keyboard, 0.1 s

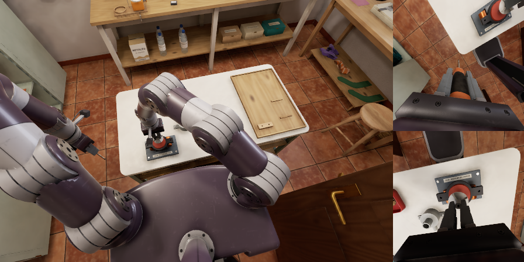R -200 811 382, 1 100 -1, -97 0 -24, 14. L -418 659 252, -1 100 -1, 88 1 -47, 30. Base. Head -13 63. Camera 970, 0 89 45, 100 0 0

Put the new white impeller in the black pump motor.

R> a1 r1 s2 x14 L> a1 s2 x30
